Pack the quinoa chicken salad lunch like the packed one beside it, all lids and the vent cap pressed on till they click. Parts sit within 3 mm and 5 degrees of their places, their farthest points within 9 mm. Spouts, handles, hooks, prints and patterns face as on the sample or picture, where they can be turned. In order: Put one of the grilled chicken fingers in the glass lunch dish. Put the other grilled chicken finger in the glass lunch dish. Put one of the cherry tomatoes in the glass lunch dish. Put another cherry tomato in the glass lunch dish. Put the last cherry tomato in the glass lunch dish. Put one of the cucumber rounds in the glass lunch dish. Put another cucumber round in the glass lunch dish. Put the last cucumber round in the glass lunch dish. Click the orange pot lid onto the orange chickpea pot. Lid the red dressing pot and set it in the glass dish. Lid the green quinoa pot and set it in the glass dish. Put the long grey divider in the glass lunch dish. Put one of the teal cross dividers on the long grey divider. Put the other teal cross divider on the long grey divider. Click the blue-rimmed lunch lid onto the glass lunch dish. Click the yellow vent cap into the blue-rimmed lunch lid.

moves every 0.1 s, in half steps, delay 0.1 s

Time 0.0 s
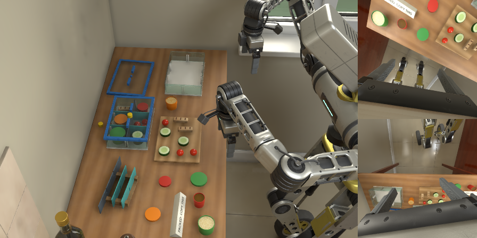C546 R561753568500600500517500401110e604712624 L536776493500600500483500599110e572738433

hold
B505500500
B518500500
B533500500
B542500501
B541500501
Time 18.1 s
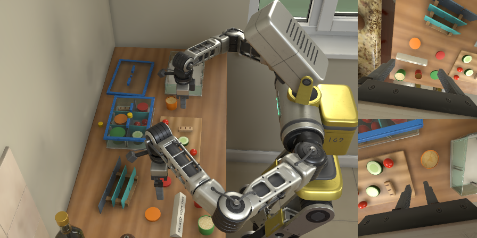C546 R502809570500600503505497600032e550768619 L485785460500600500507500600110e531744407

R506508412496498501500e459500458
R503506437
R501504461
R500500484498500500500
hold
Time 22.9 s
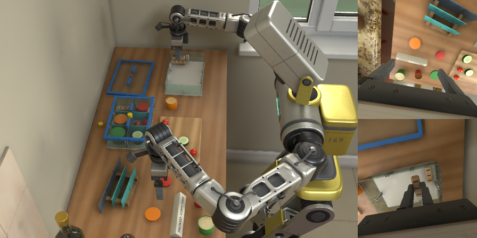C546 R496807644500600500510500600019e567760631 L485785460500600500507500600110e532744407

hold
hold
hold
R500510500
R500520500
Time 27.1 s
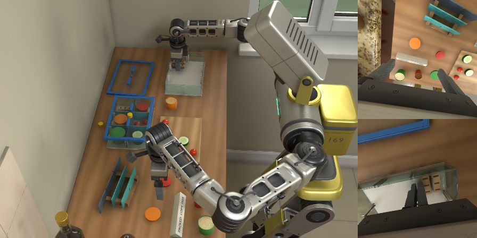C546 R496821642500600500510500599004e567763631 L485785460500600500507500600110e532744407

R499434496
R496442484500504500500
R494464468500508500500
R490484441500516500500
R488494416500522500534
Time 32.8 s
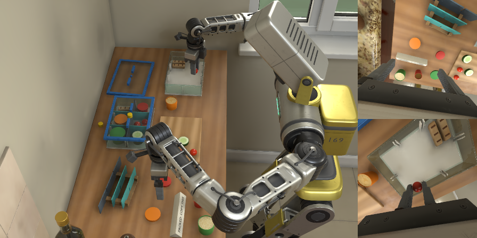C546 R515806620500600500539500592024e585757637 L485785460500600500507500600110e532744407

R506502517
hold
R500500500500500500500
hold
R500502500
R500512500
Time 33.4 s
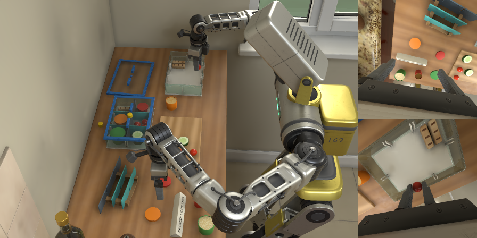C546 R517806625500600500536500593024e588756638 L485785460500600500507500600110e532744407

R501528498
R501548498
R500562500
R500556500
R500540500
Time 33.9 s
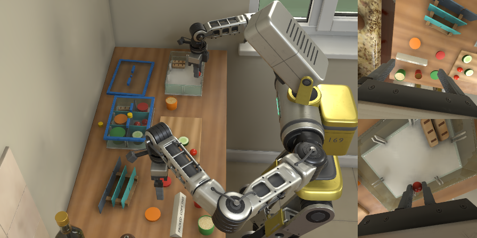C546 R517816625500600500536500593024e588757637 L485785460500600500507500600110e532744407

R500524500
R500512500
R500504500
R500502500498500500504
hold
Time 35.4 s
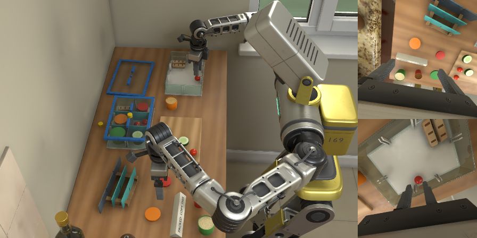C546 R517812624500600500536500593028e588757638 L485785460500600500507500600110e532744407

R489488396500504500500e457508492
R490494391500504500510
R490500391500504498500
R490500391500506498500
R490500391500506500500
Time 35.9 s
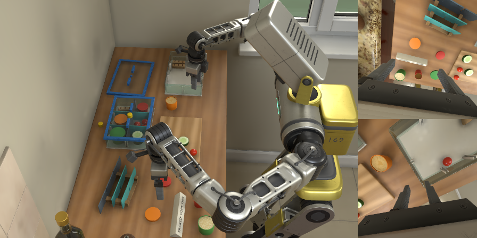C546 R515807596500600500539500592038e577760635 L485785460500600500507500600110e531744407

R490500391498506500500
R490502391
R490504391500504500500e423518453
R490504391500506500500e423514446
R490502391500506500500e423510438
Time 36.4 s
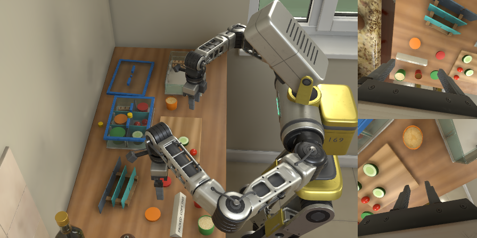C546 R513808570500600500543500590038e557766625 L485785460500600500507500600110e531744407

R490502391500504500500e424496432
R490504391500504500500e429492429
R490504391498506500500
R491502393498506500500e441492418
R491502401e451484423
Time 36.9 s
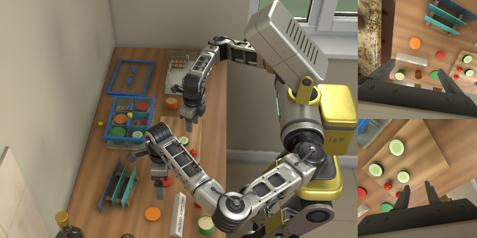C546 R510809538500600500548500588038e538766606 L485785460500600500507500600110e531744407

R492502414500504500500e460486427
R495502435
R496500460
R498500484
hold
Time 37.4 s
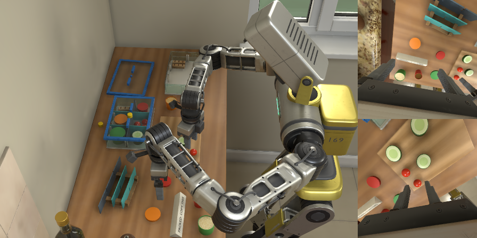C546 R508809520501600500550499586038e528764589 L485785460500600500507500600110e532744407

hold
R500500500
R500502500
R501510498
R501522498
R501536498
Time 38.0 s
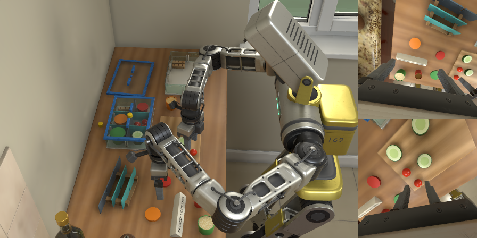C546 R508809520500600500550500587038e528764589 L485785460500600500507500600110e532744407

R500546500
R500542500
R500528500
R500516500
R500508500
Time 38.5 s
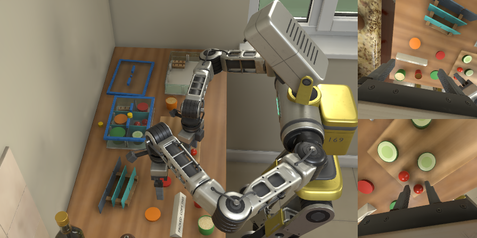C546 R509819520500600500550500587038e529769589 L485785460500600500507500600110e532744407

R500504500
hold
R500500500500502500484
hold
hold
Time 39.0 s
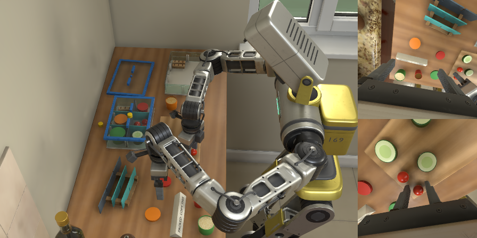C546 R509820520500600500550500586038e529770589 L485785460500600500507500600110e532744407

hold
hold
hold
R500486500
R501472504
R501458522
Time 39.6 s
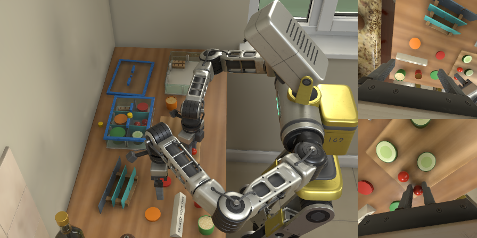C546 R509819520500600500551500586024e529769589 L485785460500600500507500600110e532744407

R503452547
R504462577
R508480601
R508490611
R507492614500500500500
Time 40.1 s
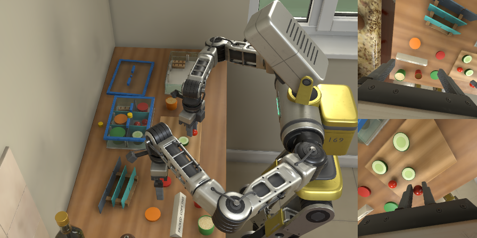C546 R510810538500600500551500586024e535764602 L485785460500600500507500600110e532744407

R508492611
R508492611
R506490612
R507490614
R506490612
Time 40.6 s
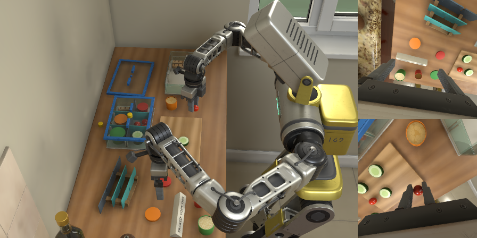C546 R512807568500600500551500586024e553762623 L485785460500600500507500600110e532744407

R506492612
R506494612
R509496613
R509498613
R506500612
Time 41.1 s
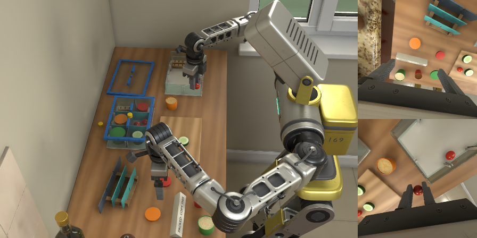C546 R514806598500600499551500586024e574758634 L485785460500600500507500600110e532744407

R506502612
R506504612
R507504605
R506504593
R504502567
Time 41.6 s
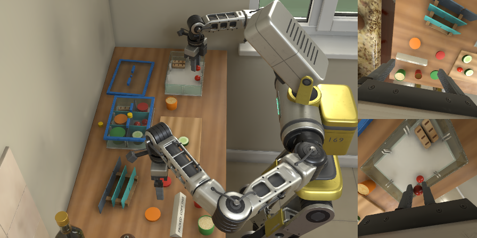C546 R515806627500600499551500586024e586755637 L485785460500600500507500600110e532744407

R502500541
R501500520
hold
hold
hold
R500514498
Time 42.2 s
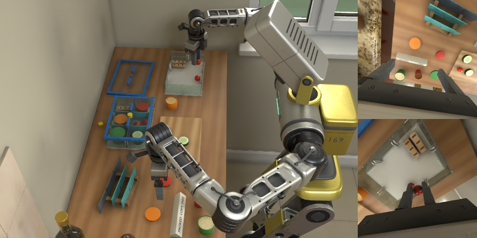C546 R516807635500600500551500586024e588755638 L485785460500600500507500600110e532744407

R501530498
R501548498
R500558500
R500554500
R500540500
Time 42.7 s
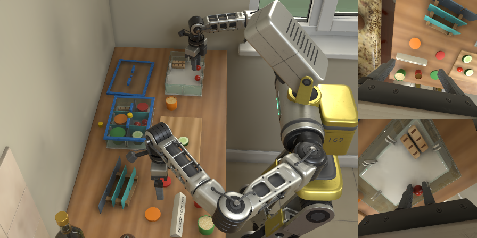C546 R516814634500600500551500586024e588756637 L485785460500600500507500600110e532744407

R500524500
R500514500
hold
R500502500500500500505
R500500500
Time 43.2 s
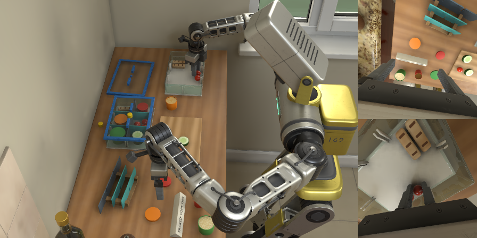C546 R516822635500600500551500586024e587757637 L485785460500600500507500600110e532744407

hold
hold
R500486500
R500470500
R500444500
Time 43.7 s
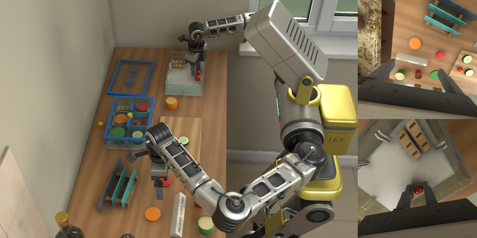C546 R516821635500600500551500586029e587757637 L485785460500600500507500600110e532744407

R498426492
R495434462
R488458427e479494499
R484480401e468498495
R482492393500500500509e457504492
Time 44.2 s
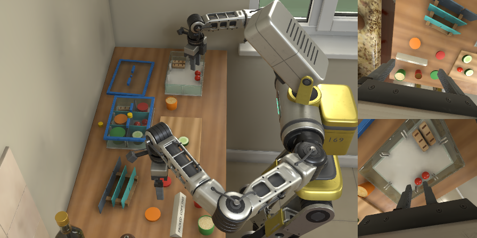C546 R514806624500600500551500586029e586755637 L485785460500600500507500600110e532744407

R484498391
R482498391
R482498389
R483500389
R484504391
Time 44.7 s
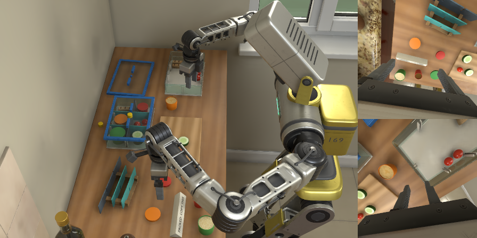C546 R510805595500600500551500586038e572757634 L485785460500600500507500600110e531744407

R482504391
R482506391e423506455
R482506391e423508446
R484506391e426510442
R484506391
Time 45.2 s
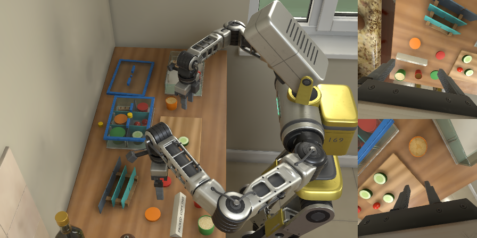C546 R505806566500600500551500586038e552760623 L485785460500600500507500600110e531744407

R482506391
R482506391
R482506391
R484506393
R486506398
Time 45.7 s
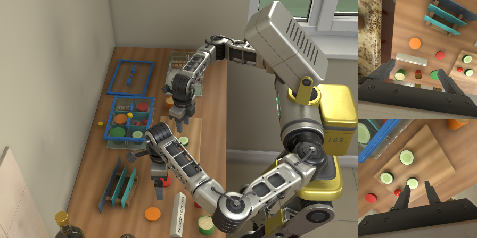C546 R501808536500600500551500586038e535763602 L485785460500600500507500600110e531744407

R487506411
R489504437
R493502461
R496500483
R499500494
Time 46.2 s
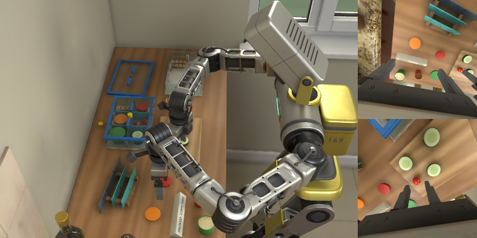C546 R498809519500600500551500586038e527763585 L485785460500600500507500600110e531744407

hold
hold
R502510500500498500500
R502522500
R502538500
R500546500
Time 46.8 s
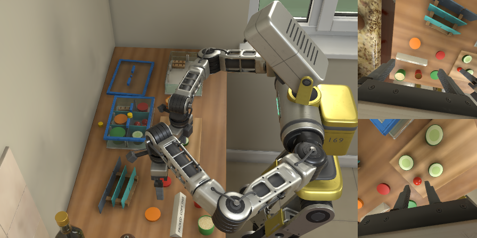C546 R498812518500600500550500586038e527764584 L485785460500600500507500600110e532744407

R500540500
R500526500
R500514500
R500508500
R500504500
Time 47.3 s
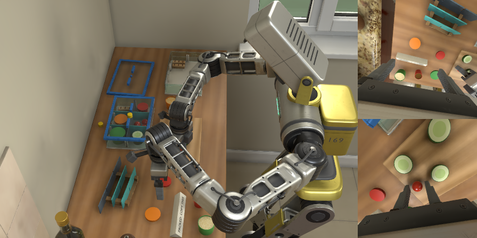C546 R498820518500600500550500586038e528768584 L485785460500600500507500600110e532744407

hold
R500500500500500500484
hold
hold
hold
hold
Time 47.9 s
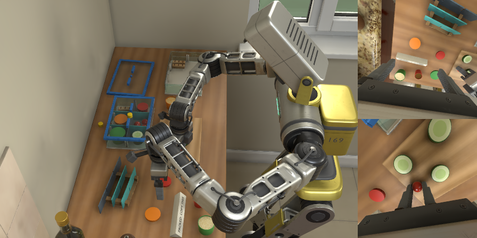C546 R498820518500600500550500586024e528769584 L485785460500600500507500600110e532744407

hold
R500488500
R501476504
R503468528500498500500
R506470558500494500500
R509476588500492500500
R512482602500492500500
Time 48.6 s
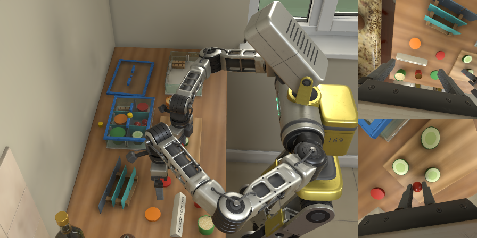C546 R499815522500600500549500587024e529766590 L485785460500600500507500600110e532744407

R513486606500492500500
R511488606500490500500
R512488608500490498500
R512486608500490498500
R512486608502490500500
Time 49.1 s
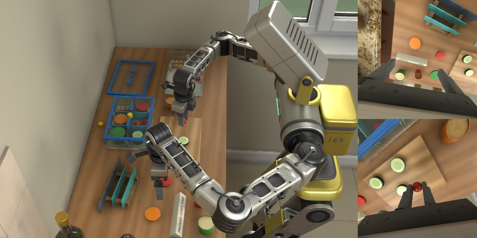C546 R502810552500600499541501591024e542763612 L485785460500600500507500600110e532744407

R513486606502490500500
R511486606500492500500
R512488608500492500500
R512488608500490500500
R511490606502490500500
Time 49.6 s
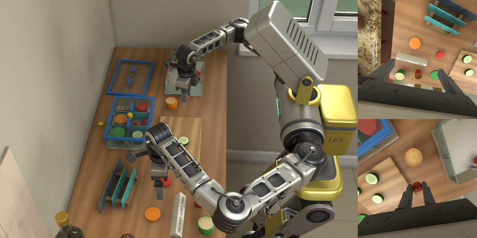C546 R505807578500600499534501594024e560760628 L485785460500600500507500600110e532744407

R511492606502490500500
R512496608500490500500
R512500608500492500500
R511504606502492500500
R512506600502490500500
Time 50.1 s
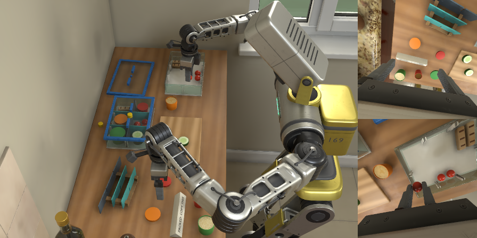C546 R508805610500600499525501597024e576757635 L485785460500600500507500600110e532744407

R511506588500492500500
R507504564500494500500
R503502538
R500502516
hold
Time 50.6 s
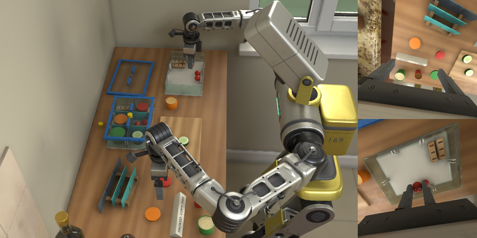C546 R510806630500600499519501598024e582756637 L485785460500600500507500600110e532744407

R500500500
hold
R500502500e502492501
R500514500
R502528500
